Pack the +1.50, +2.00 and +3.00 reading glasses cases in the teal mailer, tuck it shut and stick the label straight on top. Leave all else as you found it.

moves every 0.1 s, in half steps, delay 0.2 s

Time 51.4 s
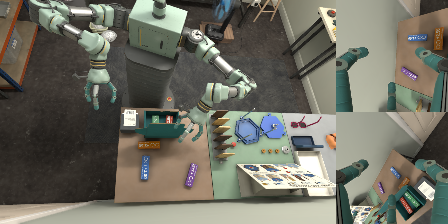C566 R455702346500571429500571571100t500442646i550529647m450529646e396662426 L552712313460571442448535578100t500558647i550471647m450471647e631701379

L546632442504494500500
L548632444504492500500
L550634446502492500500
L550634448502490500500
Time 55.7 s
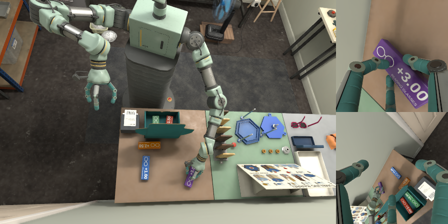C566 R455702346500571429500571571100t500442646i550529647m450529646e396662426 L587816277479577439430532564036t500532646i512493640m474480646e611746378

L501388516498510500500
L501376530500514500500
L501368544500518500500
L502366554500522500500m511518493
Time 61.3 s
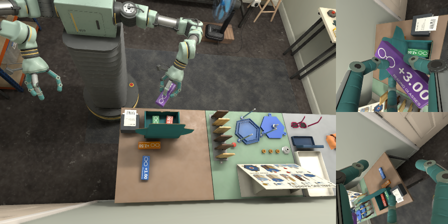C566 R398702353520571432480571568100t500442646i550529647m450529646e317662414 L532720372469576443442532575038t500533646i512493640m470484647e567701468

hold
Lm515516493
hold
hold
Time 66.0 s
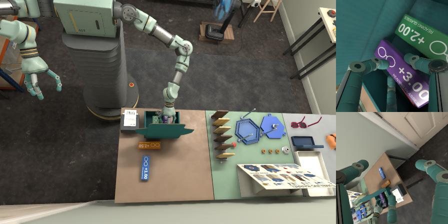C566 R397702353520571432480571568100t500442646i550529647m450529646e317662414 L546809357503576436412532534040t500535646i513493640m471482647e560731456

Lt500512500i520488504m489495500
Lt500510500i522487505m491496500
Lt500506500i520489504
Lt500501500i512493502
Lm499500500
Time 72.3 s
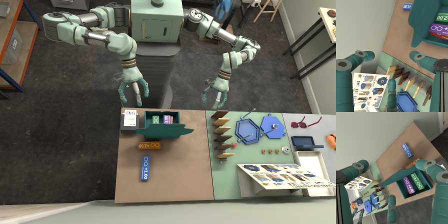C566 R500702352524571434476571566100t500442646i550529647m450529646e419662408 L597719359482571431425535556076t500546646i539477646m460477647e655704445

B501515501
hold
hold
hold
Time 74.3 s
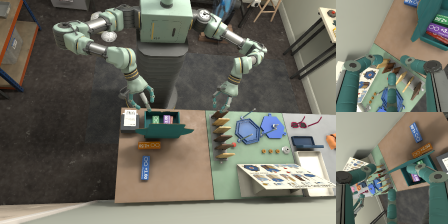C566 R506707346548575455471562573058t500462647i532519647m469518646e417677407 L604724356480579442412512546039t500527647i525486646m476486647e659705439

R481524479512488450500t500502500i497498499m503499500 L473534473531468525500t500499501i500500501m500500501
R481526483506494448500t500507498i491495497m508495497 L471538469531468525500t500498499i497502499m504502499
R483526485504498448500t500501500i498499500m501500500 L467542465531468525500t500494498i492505497m509505497
R484526487500504448500t500507498i493496498m506496498 L463544463531468523500t500499500i499501500m501501500
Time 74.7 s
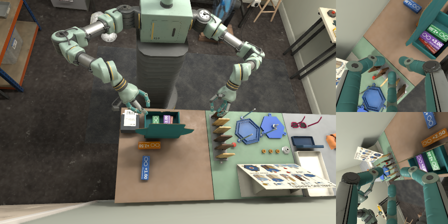C566 R504710342569564466479562576038t500472647i523513646m477513646e411690409 L600728353477584451405493531030t500523646i520488646m481489646e654707431

R486524488498508448500t500501501i501501502m499501502 L459546461531468523500t500496499i494503498m505503498
R486524490496512448500t500502499i497498499m503498499 L455546463531468521500t500504502i505497502m493496502
R488524492496514448500t500506498i492495497m508495497 L451546464531468521500i504497502
R488524494494518448500t500500501i502501501m498501501 L449544468531466519500
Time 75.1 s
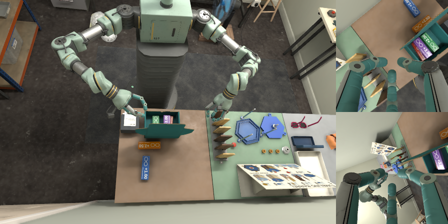C566 R502713340582546466495564577027t500477645i518510645m481511645e407700412 L596734348474588460403478514022t500521645i517491644m485491644e648708425

R488526496494520450500 L447542470533466519500
R488526498494524452500t500496502 L445540476533466517500m499499501
R490526498496526454500i503502501m497502501 L445538480533466515500
R492526500497528456500 L444536486534466513500
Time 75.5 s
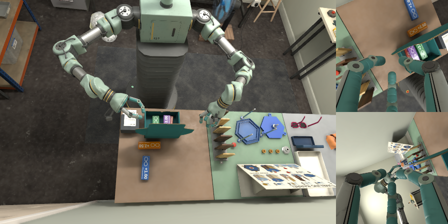C566 R500716338588519457522564574028t500477646i519511646m481511646e403717418 L587742342470591472406466490031t500524646i520488646m479488646e637711415

R492526500499530456500 L444536490534466511500
R492526500499534458500 L444540496534466511500
R494526502501536460500 L446546498532466509500
R496526502505538462500 L454550500526470507500
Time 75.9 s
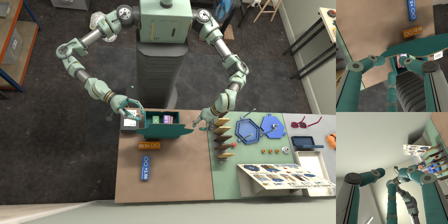C566 R498719337583498444547557568032t500476647i520512647m479512647e402728423 L578747339468593484413464467032t500524646i520488646m479488647e628712409

R496526504507538464500 L464548501522476503500
R496526504511540466500 L480536503514484502500
R496526504515540469500
R498526504519540473500 L498510504
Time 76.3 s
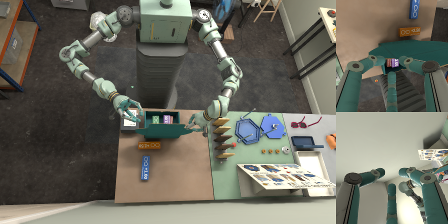C566 R497723337569484429570543558032t500476647i520512647m479512647e403734425 L571754339467594492420468449032t500524646i520488646m479488647e621715405

R500526504523540475500 L500504504
R500526506527540479500
R502526506531540481500
R502526504536536487500
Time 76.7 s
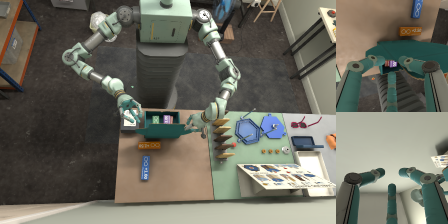C566 R496726337552482417584528546032t500476647i520512647m479512647e406736424 L570756339467594494422469446032t500524646i520488646m479488647e621716405

R502526504540534489500
R502526504542530493500
R504524504544528493500
R506524504548524496500
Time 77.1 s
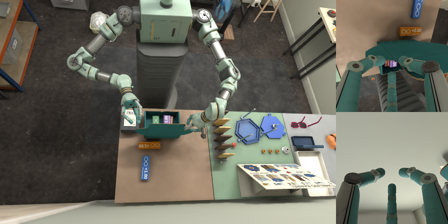C566 R495731336531496405594511531032t500476647i520512647m479512647e413741418 L570756339467594493422469446032t500524646i520488646m479488647e621716405

R508522504550520498500
R506522502552516500500
R506522502552512502500
R506522502552508502500
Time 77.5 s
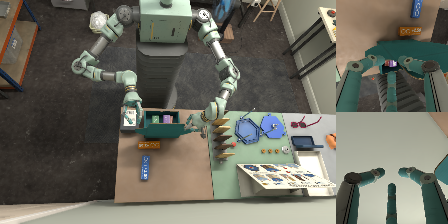C566 R496735337519520404598503520032t500476647i520512647m479512647e420741412 L570756339467594493422469446032t500524646i520488646m479488647e621716405

R508522502552504502500
R508522502552500504500
R508522500554496504500
R508522500554490504500
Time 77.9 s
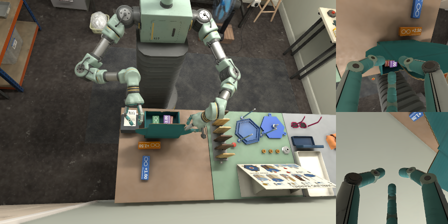C566 R497739336515545412599499516032t500476647i521512647m479512647e425736405 L570756339467594493422469446032t500524646i520488646m479488647e621716405

R508522500552488504500
R510522500550484502500
R510522500550480502500
R508524498548478502500
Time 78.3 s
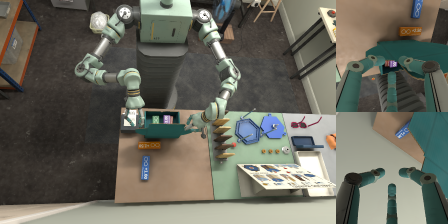C566 R498743336517568428598496519032t500476647i521512647m479512647e427729401 L570756339467594493422469446032t500524646i520488646m479488647e621716405

R508524498548474502500
R508524498544472501500
R510526498544470501500
R512528498542468499500
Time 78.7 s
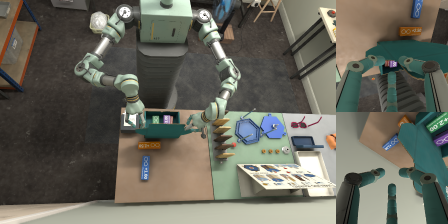C566 R499747336523584451595491529032t500476647i521512647m479512647e429724398 L570756339467594493422469446032t500524646i520488646m479488647e621716405

R512530498540466497500
R512532498538464497500
R510534500534466497500
R510530500528470497500
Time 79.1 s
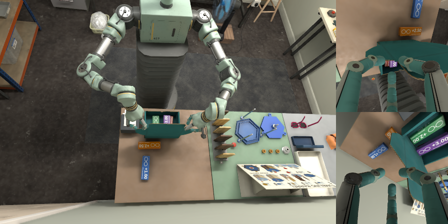C566 R501751336530592475589483542032t500476647i521512647m479512647e434722395 L570756339467594493422469446032t500524646i520488646m479488647e621716405

R508524502520478497500
R506514502512486498500
hold
hold
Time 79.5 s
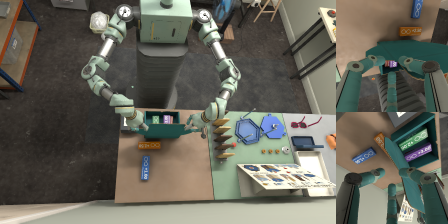C566 R503756336534594494581474552032t500476647i521512647m479512647e440721392 L570756339467594493422469446032t500524646i520488646m479488647e621716405

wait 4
L502502504
hold
hold
hold
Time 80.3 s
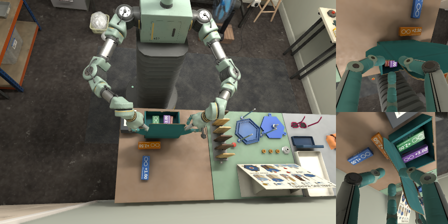C566 R503756336534594496580473553032t500476647i521512647m479512647e440721392 L570756339467594493422469446032t500524646i520488646m479488647e621716405

hold
R506520504 L498520502e488516498
R514540504 L494540500
R520558505500502500500 L490560500500502500500
R522564505 L490566498500500500500
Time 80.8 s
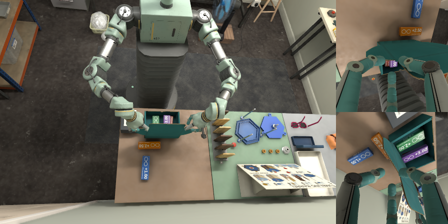C566 R503756336534594496580473553032t500476647i521512647m479512647e440721392 L570756339467594493422468446032t500524646i520488646m479488647e621716405

R520558505502510500500 L494558500502492502500
R514546504504516500500 L496546500504482502500
R508530502508528498500 L500528500508470502500
R500516500512538498500 L504514500512462502500
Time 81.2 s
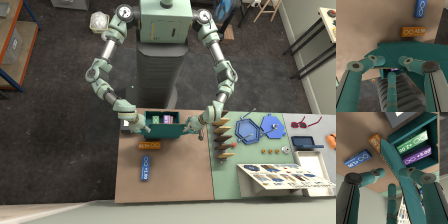C566 R506765336534594496581473552032t500476647i521512647m479512647e442727393 L569766339466594494422469446032t500524646i520488646m479488647e619722406

R494508500514546498500 L506506500514454504500
R490504500516550497500 L508504500516452503500
R492502498516550497500 L508504500516450503500
R492502498516550497500 L508502500516450503500
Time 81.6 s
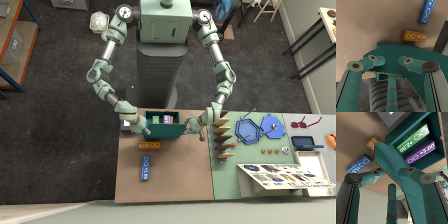C566 R507769336534594495588470536032t500476647i521512647m479512647e443729393 L569769338467594493433471432032t500524646i520488646m479488647e618725406

R494502498516550499500 L508502500516450501500
R494504500518550501500 L506502502516450499500
R494504500518548503500 L506504502518452497500
R496504502520548505500 L504506502520452495500e474498487
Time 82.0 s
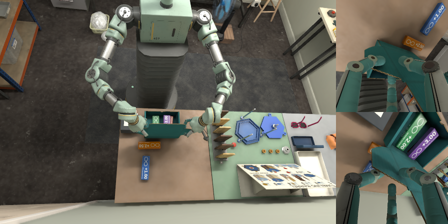C566 R505769335534594494594467505032t500476647i521512647m479512647e441727393 L571769337467594492457478413032t500524646i520488646m479488647e618726406

R496506502522546507500 L502506502522454495500
R498506504522548507500 L502506504522452495500
R498506506518548503500 L500506508518452497500m501503499
R500506512516550501500i498500499 L500506512514450500500
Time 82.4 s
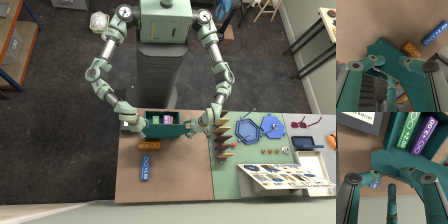C566 R504770335530595496593470478033t500476646i522512647m479512647e443724392 L571770337471595494480488403033t500524646i521489646m478486647e616726405

R500504514512550500500 L498504514512450502500m502504499e506506506
R503504516512552498500i497500499 L499504516510448504500i499497500e510508506
R503504516510552496500i496500499 L499504516512448504500
R503506516512552496500 L497506516512448506500i498496501m502505500
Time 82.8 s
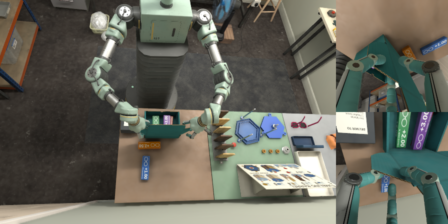C566 R504770336528596497585474455033t500476646i523512647m479512647e442723392 L572770339472596495502496400033t500524646i522490646m479486647e616727406

R505506516514552496500 L497506516514448506500
R507506518516550495500i495500499 L495506516514448508500i497496500e506508506
R507506518516550493500 L495506516516450507500m501504499
R507508518516548489500i495500499e490510506 L495508516514452512500
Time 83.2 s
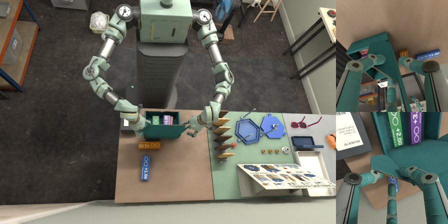C566 R504770338529596495570476433033t500476646i523512647m479512647e439722393 L571770341472596494529502404032t500524646i522489647m480487647e618729407

R507506518511536480500 L493506516511466522500i497496500
R505506518507520468500i495500499 L495504516503482534500
R505504516501504458500 L494502514495498542500i497496500
R504502514494496452500 L496502514492506548500
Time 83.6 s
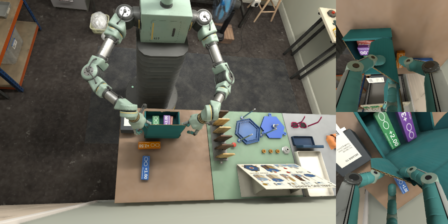C566 R505771341534594496548479415032t500476646i521512646m479512647e436724395 L570771343466594493552513416031t500524646i521488647m479489646e621733410

R504500514492490448500i496500500 L494500512490510550500
R504500514490490448500 L494500514488512550500m501501500
R502500514490488448500 L494500514488512550500
R504500514490490450500i499500499 L494500514486510548500m500499500
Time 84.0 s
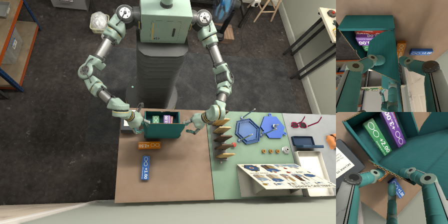C566 R507771343555583495543467416031t500475647i519512647m479512647e429733401 L569771345444583492546522414031t500524646i522488647m480491646e624741416

R507500516487496460500 L491500516483504537500i496497499m500498500
R511500518481504475500t500502500i500499499 L487500518479494521500
R515500522476516495500i501499499 L483500521476484501500i496497499m500498500
R519500523470524511500 L481500525473476485500m499499500
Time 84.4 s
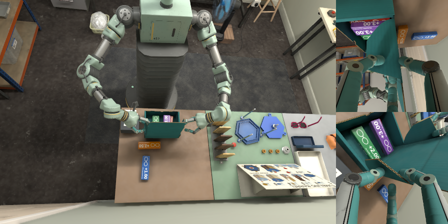C566 R508770344574567494537452420032t500475647i518513646m479512647e425741408 L568771346426567489536525410031t500524646i521488647m480490646e626748421

R519502529469528521500t500502500i502499500 L479502529469472477500i496497500
R519506535465526521500i502500501 L479506535465472477500i497498500
R514516550458520513500 L484516549459480483500e508564574
R508528562454510506500 L490528562454488492500
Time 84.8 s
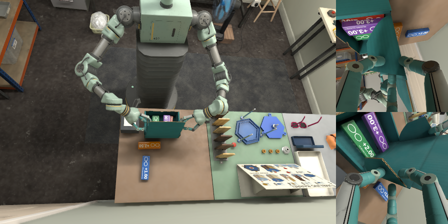C566 R510771347569568476530442424030t500477647i519512646m479512647e420743412 L565771349433568472547510412031t500524646i519487646m479488646e628756430

R502540572450504500500m501500500 L492540572450496496500i500498500
R500548576448500498500t500499500 L494550574448500498500i501498501
R498556576450498498500 L496556574450502498500
R498562572452494500500m503498499 L498562572454506496500i502498501
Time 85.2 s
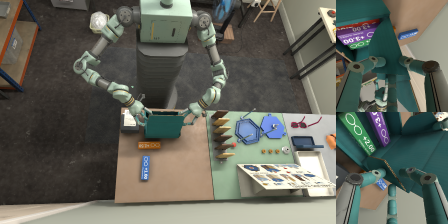C566 R511773354564564458529429435032t500478647i520512647m478513647e417748420 L564773356439564454553490416031t500524646i518487646m479488646e629764441

R496568568464484507500t500499500m503497499 L500566568464516489500
R494570564475474517500 L502568562475526481500
R492566552481466525500m504496499 L506564552481534475500t500499500i501499500
R491562540483460527500t500500499 L507558540485538472500
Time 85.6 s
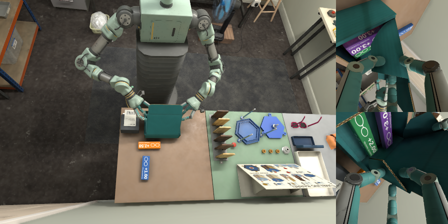C566 R510782365566551444531415458033t500476647i520512647m477514647e412759437 L564783367438552441549466420033t500525647i521487647m479488646e631775463

R491556528483458527500m505497498 L509550528483542473500i499500500
R491550522483458527500t500501499 L509544522483542473500
R491546516483458527500m506498498 L507540518483542475500i499501500
R490542514483460525500 L507536516483540475500
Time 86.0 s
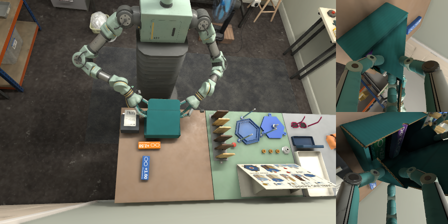C566 R509789371568554451547416473033t500475646i521512647m477511647e409756437 L565790373435555447530455416033t500524646i522486647m479488646e635772465

R492536512487466520500t500500501m507498499 L504532514485534478500
R494530512489474516500m508498499 L502524512487526484500
Rm508499499 L500516510494518490500
Ri500502500 Li500501500m501500500
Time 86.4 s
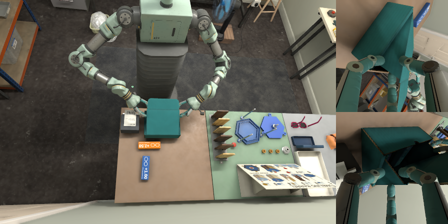C566 R507795373570558459561421492033t500476646i521511647m477511646e407750434 L567796375433559455507445417032t500524647i521487647m479488646e640768463

Rm509500498 L496504504
Lm502501500
R502508502502498502500i499501500m509500498 Lm503501499
Rm509500498
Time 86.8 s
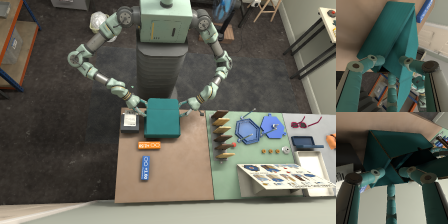C566 R507797374571560462564423498033t500476647i522512647m477511647e406748433 L567798376432561458499442418033t500524646i521488647m478487647e641767463

Lm503502499
Rm509500498 Lt500500501m503502499
R502506504t500497500i500503500m507502498 L496500504t500505501i503498500m500500499
R500502512i500503499 L496496512t500515501i511494500m491495499
R499496522502498502500m506503498 L497490522t500527500i518490500m481490499
R491490528i500502499 L505484526t500538498i523487500m475486499
